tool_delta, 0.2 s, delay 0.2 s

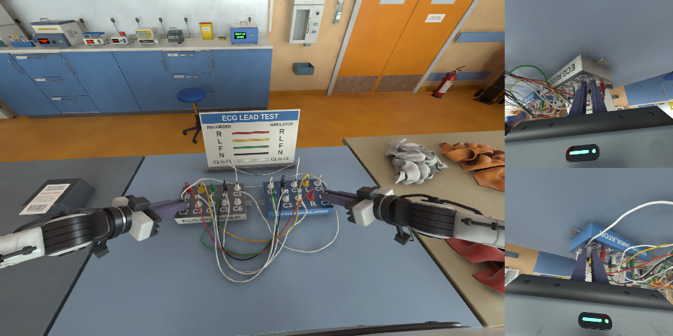R 254 474 332, -39 64 66, -86 -1 -51, 11. L -231 474 297, 43 64 64, -83 0 55, 11. Base. Head -4 46. Camera 536, 0 72 70, 100 0 0

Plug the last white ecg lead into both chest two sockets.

R499499498500500500512 L499500499500500500513 B500500500
